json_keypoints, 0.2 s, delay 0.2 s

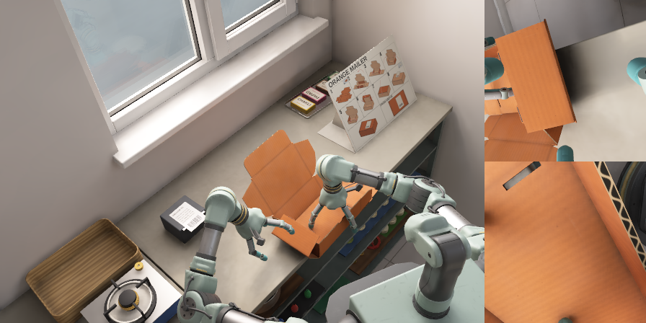R 557 -82 17, -4 -2 -100, -81 59 2, 142, tips 0 -83 147, 71 40 147, -71 41 146. L 493 162 135, -10 -53 -84, -58 72 -38, 115, tips 0 66 147, 57 -33 147, -57 -33 147. Base. Camera -311 405 1291, 70 -17 -70, -35 -93 -13
{"right": {"points": [562.7, -79.6, 136.4, 623.0, -129.9, 14.7, 491.7, -34.9, 18.4], "thumb": [0.0, -82.6, 146.8], "index": [70.8, 40.2, 146.8], "middle": [-71.1, 41.3, 146.0]}, "left": {"points": [505.2, 225.2, 236.8, 454.1, 210.6, 109.8, 532.6, 113.5, 161.1], "thumb": [0.0, 65.7, 146.7], "index": [56.6, -32.6, 146.9], "middle": [-56.7, -32.8, 146.9]}, "base": [0.0, 0.0, 0.000]}

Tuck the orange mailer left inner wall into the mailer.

{"right": {"points": [564.6, -79.5, 123.0, 616.7, -129.1, 0.1, 493.0, -38.7, 6.9], "thumb": [0.0, -75.1, 149.6], "index": [69.9, 39.7, 146.9], "middle": [-62.9, 34.7, 149.4]}, "left": {"points": [544.3, 282.5, 185.5, 476.5, 231.1, 76.2, 566.9, 152.0, 145.0], "thumb": [0.0, 66.7, 146.7], "index": [57.8, -33.2, 146.8], "middle": [-58.2, -34.1, 146.9]}}
